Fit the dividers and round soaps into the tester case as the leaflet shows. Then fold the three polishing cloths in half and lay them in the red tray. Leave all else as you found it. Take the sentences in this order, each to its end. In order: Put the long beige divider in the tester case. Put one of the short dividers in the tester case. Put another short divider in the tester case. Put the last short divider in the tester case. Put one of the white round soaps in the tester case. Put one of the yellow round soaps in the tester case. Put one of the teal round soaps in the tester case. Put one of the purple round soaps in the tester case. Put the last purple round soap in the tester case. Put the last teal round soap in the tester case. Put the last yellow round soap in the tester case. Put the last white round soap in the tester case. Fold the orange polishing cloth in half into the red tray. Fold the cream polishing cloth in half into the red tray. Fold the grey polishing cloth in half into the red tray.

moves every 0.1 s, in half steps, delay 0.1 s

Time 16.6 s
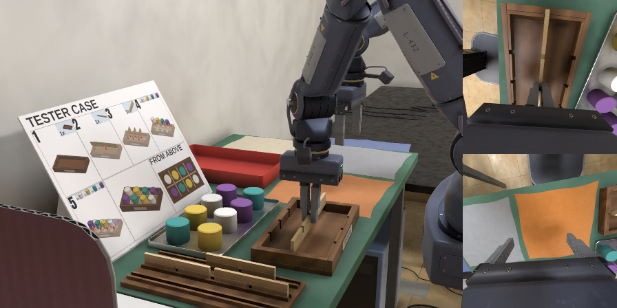C516 R570589577500600500450500413110e631483575 L537609501500600500407500537005e551488455

hold
L500502498
L500506498
L502508500
L502508500
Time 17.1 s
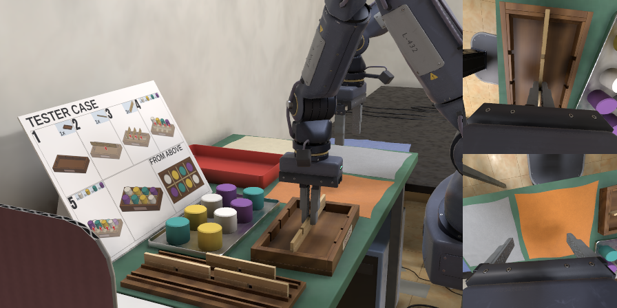C516 R570589577500600500450500413110e631483575 L537610501500600500407500537005e550489456

L502508498
L502508498
L502508500
L502506500
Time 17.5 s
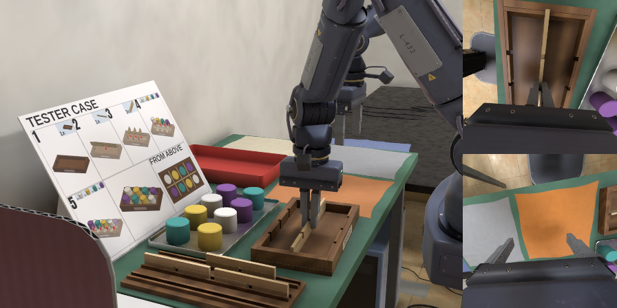C516 R570589577500600500450500413110e631483575 L537612501500600500407500537005e549490457

L500504500
L502504498
L502506498
L502508498
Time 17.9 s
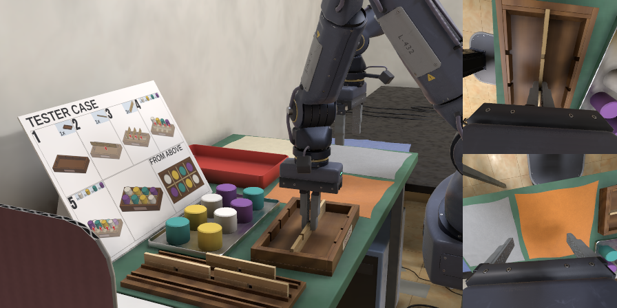C516 R570589577500600500450500413110e631482575 L537613501500600500407500537005e549490458

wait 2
L502504498
L502500498
L502496498
L502494498
hold
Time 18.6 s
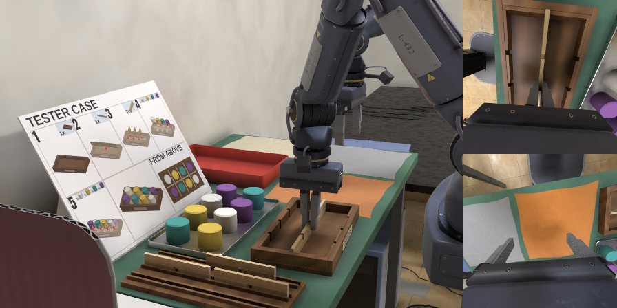C516 R570589578500600500450500413110e631483576 L537613501500600500407500537005e549490457

hold
hold
L500502500
L500504500
L502504500
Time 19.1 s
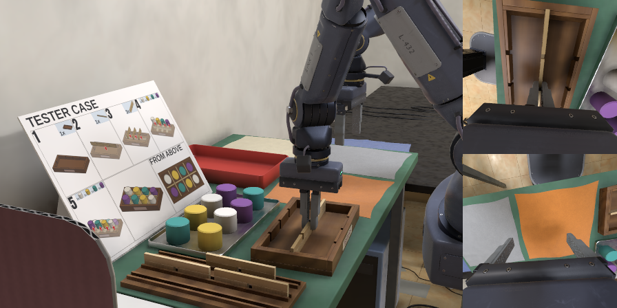C516 R570589577500600500450500413110e631483575 L537613501500600500407500537005e549490457

L502506498
L502508498
L502510498
L502514498
hold
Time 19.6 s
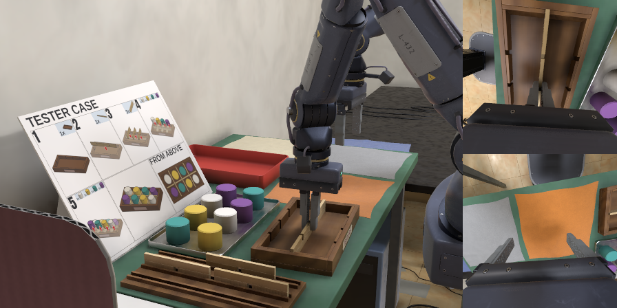C516 R570589577500600500450500413110e631482576 L537613501500600500407500537005e548490458

L502514498
hold
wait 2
L502506498
L502500498
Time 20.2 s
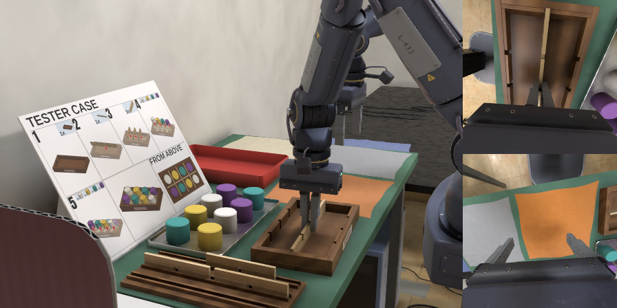C516 R570589578500600500450500413110e631483576 L537614501500600500407500537005e548490458

L502494498
L502490498
hold
hold
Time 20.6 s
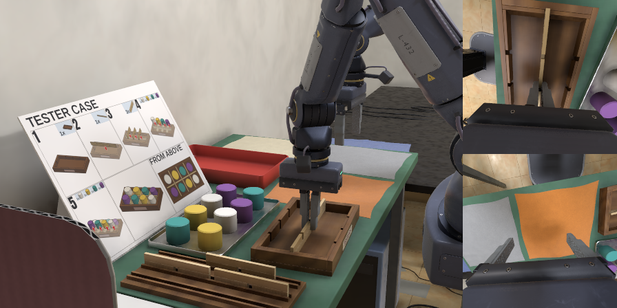C516 R570589578500600500450500413110e631483575 L537613501500600500407500537005e549490457

hold
hold
hold
L500500498
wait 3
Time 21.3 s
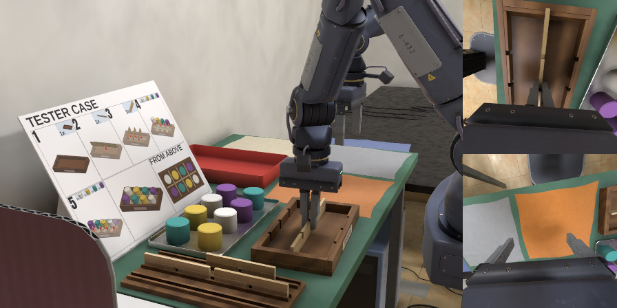C516 R570589577500600500450500413110e631483575 L537613501500600500407500537005e549490457

L502502498
L502506498
L502506500
L502504500
hold
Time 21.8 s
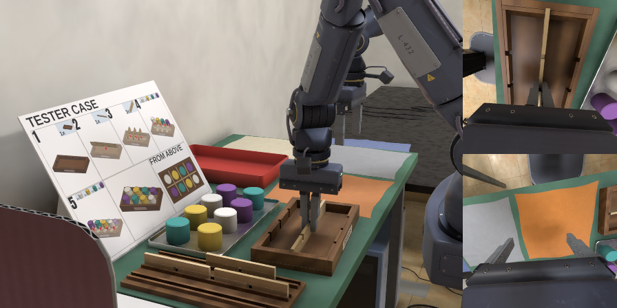C516 R570589577500600500450500413110e631483575 L537614501500600500407500537005e548490458

hold
L500502498500500500517
hold
hold
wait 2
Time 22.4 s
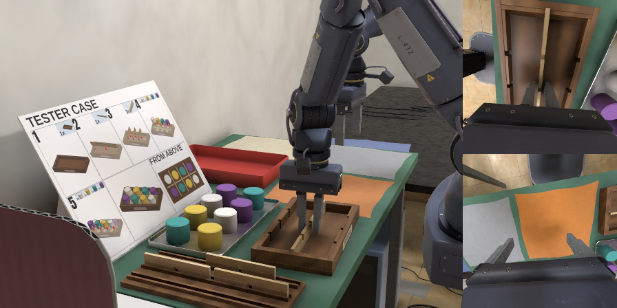C516 R570589578500600500450500413110e631483575 L537614501500600500407500537022e548491458

hold
hold
L502500500
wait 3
L502488498
L502476498
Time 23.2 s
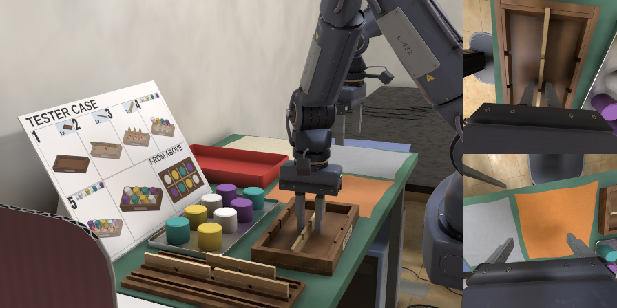C516 R570589577500600500450500413110e631483575 L537614501500600500407500537022e548491458

L502464498
L500454498
L495454493500494500500
L487460488500486500500
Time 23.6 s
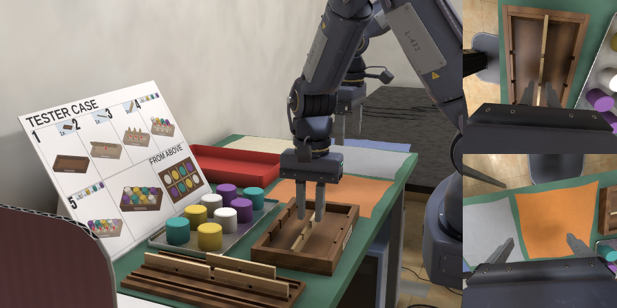C516 R570589577500600500450500413110e631483575 L537607500500600500407500537022e552487453

L480478480500476500500
L475492473500468500500
L471498470500464500500
L470498468500464500500
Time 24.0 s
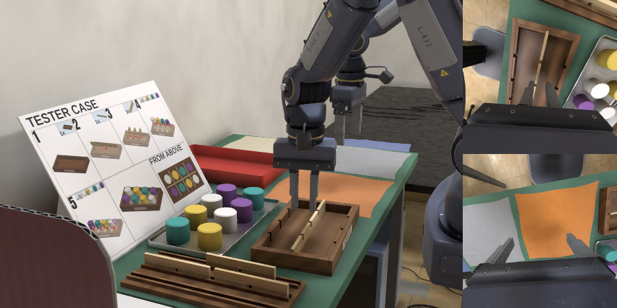C516 R570589577500600500450500413110e631483575 L533601496500600500402500521022e556485449

L470498468500466500500
L471498470500466500500
L471498470500464500500
L469498470500464500500
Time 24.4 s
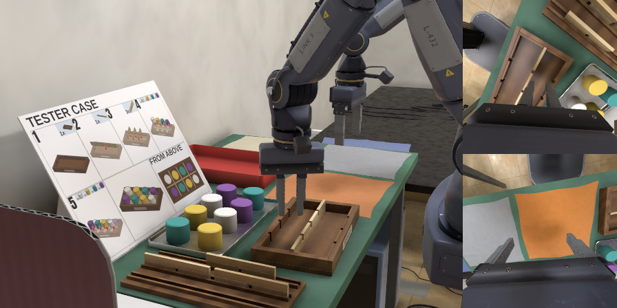C516 R570589577500600500450500413110e631483575 L526601490500600500400500494022e556485446

L470498468500466500500
L472498468500466500500
L471498470500466500500
L471498470500466502500
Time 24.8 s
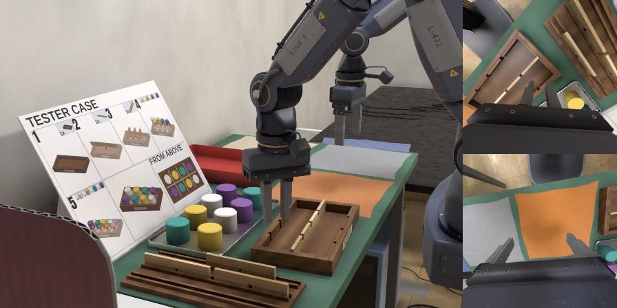C516 R570589577500600500450500413110e631483575 L519601483501600500406501467022e556485444

L471498470500466502500
L469498470500464500500
L469498470500464500500
L471498470500466500500
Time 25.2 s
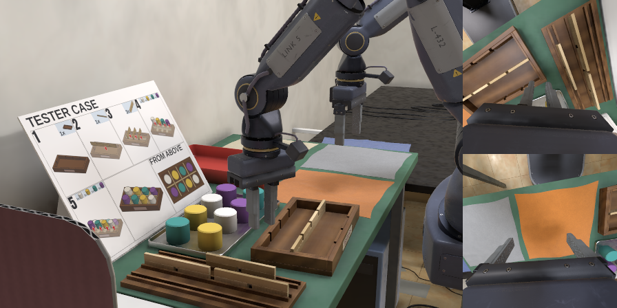C516 R570589577500600500450500413110e631483575 L512601477500600500418500443022e555486443

L473498471500466500500
L471498470498466500500
L475498473500470500500
L477500475500472500500
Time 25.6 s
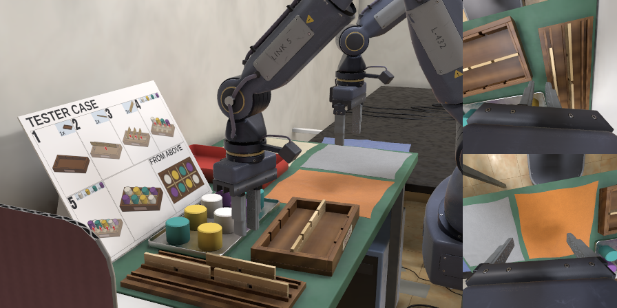C516 R570589577500600500450500413110e631483575 L505601470501600500435500424022e554487443

L479502477500474502500
L480504480500476502500
L486512484500482500500
L493522491500488500500
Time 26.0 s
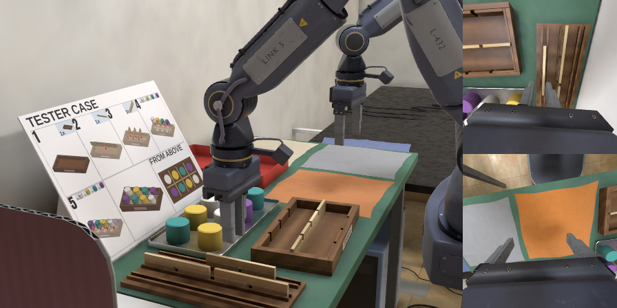C516 R570589577500600500450500413110e631483575 L500601465500600500452500412022e552488443

L496530496
L500534498
L502532500
L502526500
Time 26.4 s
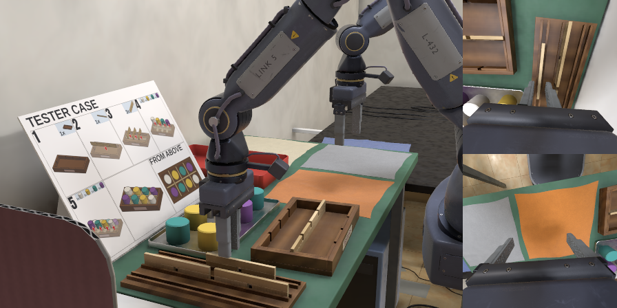C516 R570589577500600500450500413110e631483575 L498608464500600500457500410022e548491444

L502520500
L502514500
hold
L504502498
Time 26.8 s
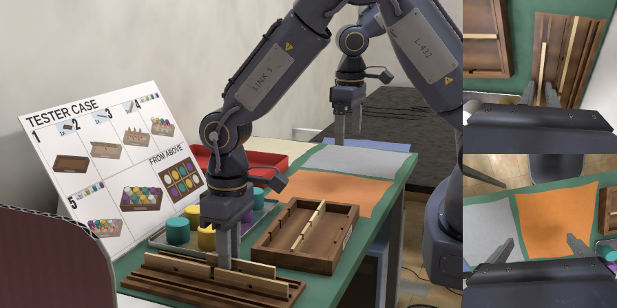C516 R570589577500600500450500413110e631483575 L498613464500600500457500410022e545494445

hold
hold
L500498500500500500478
hold
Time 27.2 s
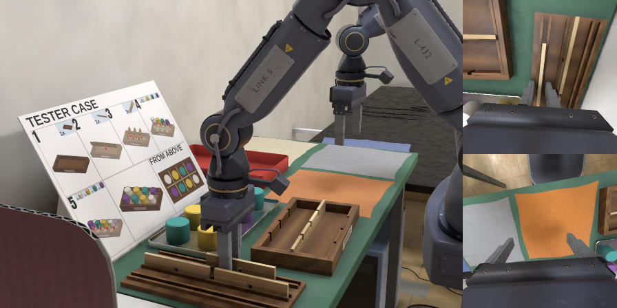C516 R570589577500600500450500413110e631483575 L499613464500600500457500410022e544494445

L502498500
hold
hold
hold
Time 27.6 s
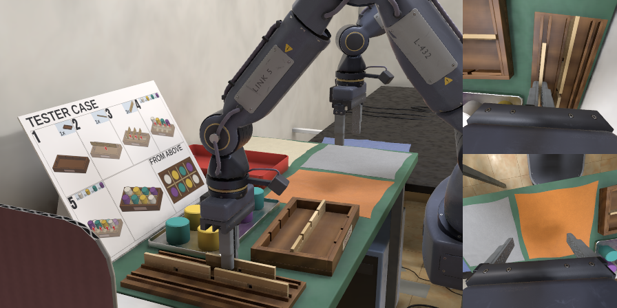C516 R570589577500600500450500413110e631483575 L499613464500600500457500410005e544494445

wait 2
L502488500
L502476500
L502462500
L502450502
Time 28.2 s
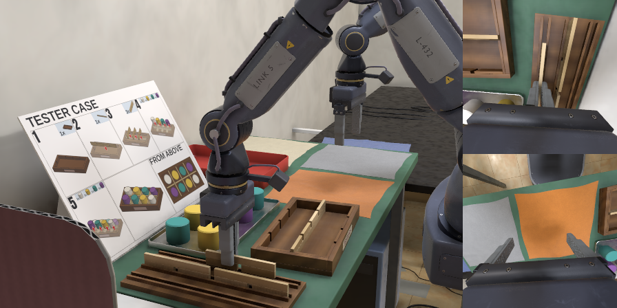C516 R570589577500600500450500413110e631483575 L499611464500600500457500410005e546493445

L511448511
L521454525
L535472546500498500500
L547490562
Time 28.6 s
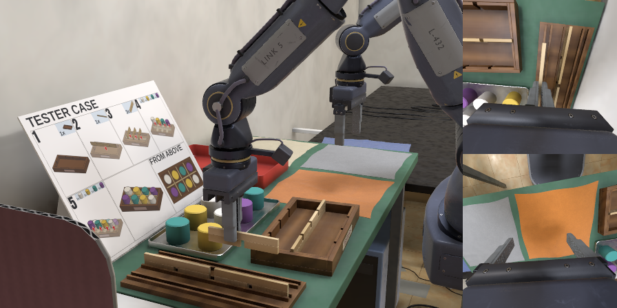C516 R570589577500600500450500413110e631483575 L501601467500600500457500410005e553488444

L552498569500498500500
L554498571500496500500
L556498571e505494523
L554498571500498500500
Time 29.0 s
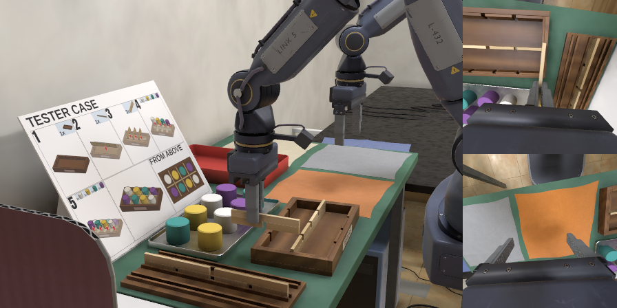C516 R570589577500600500450500413110e631483575 L511599481500600500459500409005e556485449

L554500569
L554498571500498500500
L551498566500496498500
L547498560
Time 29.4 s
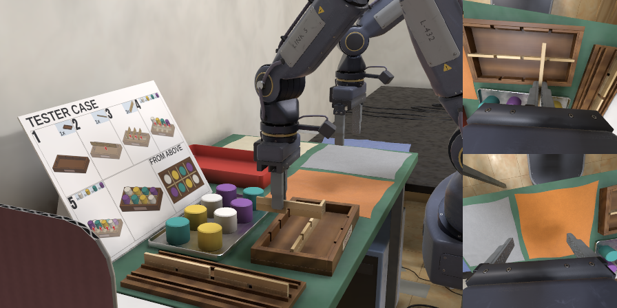C516 R570589577500600500450500413110e631482576 L523599497500600499461499408005e557484455

L544498558502498500500
L540498551
L537500545500498500500
L534502540
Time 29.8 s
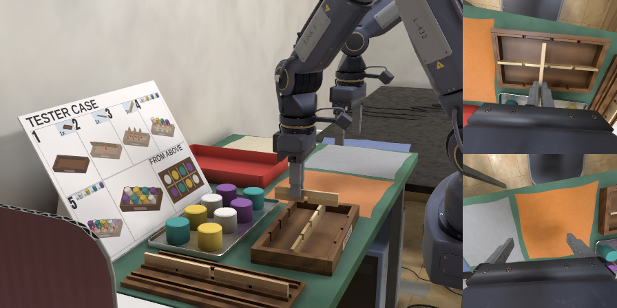C516 R570589578500600500450500413110e631482576 L532599510500600500462500407005e559484463

L525508531502498500500
L516516520
L509522509
L504522502
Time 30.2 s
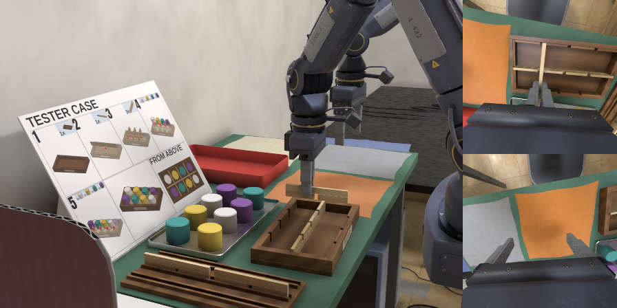C516 R570589578500600500450500413110e631482576 L538601517500600500464500407005e559485469

L502520498
L502516498
hold
hold
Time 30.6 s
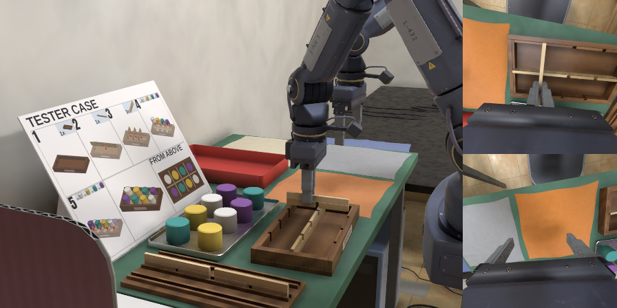C516 R570589578500600500450500413110e631482575 L538606517500600500464500407005e557486472

L500498498
hold
hold
L500502498
L502506498
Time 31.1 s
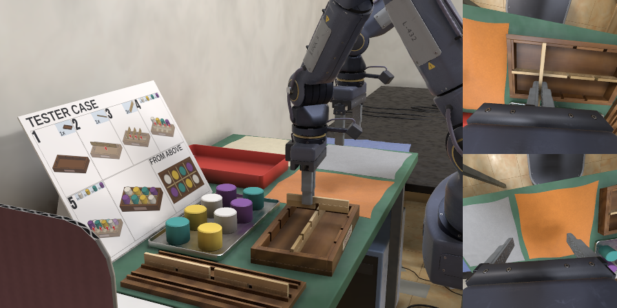C516 R570589578500600500450500413110e631482576 L538606517500600500464500407005e557486472

L502508498498500500500
L502506498
hold
hold
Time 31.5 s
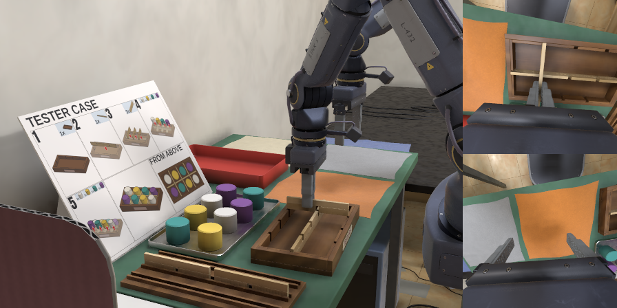C516 R570589578500600500450500413110e631482575 L538608517500600499464500407005e557487473

hold
L502500498
L502500496500502500500
L502500496
L502500498
L502502500
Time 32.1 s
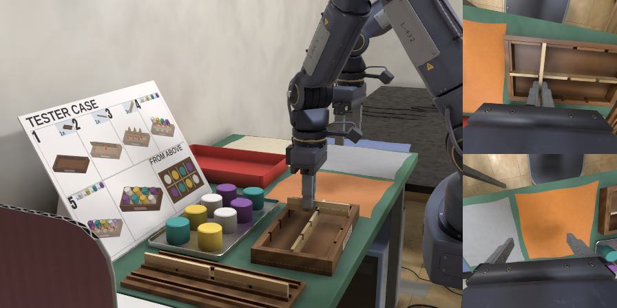C516 R570589578500600500450500413110e631482575 L538608517500600499463499407005e557487473

hold
L502504498
L500504498502500500500
L500506498
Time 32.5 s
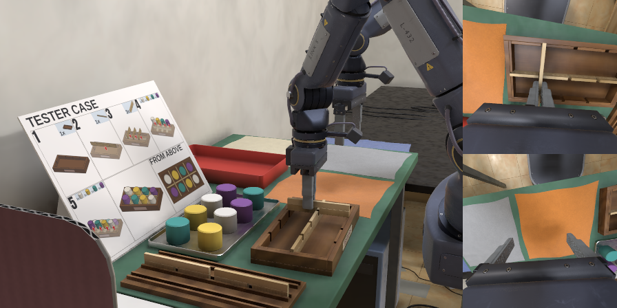C516 R570589578500600500450500413110e631482576 L539609517501600499463499407005e556487474

L500506498
hold
L502502498
hold
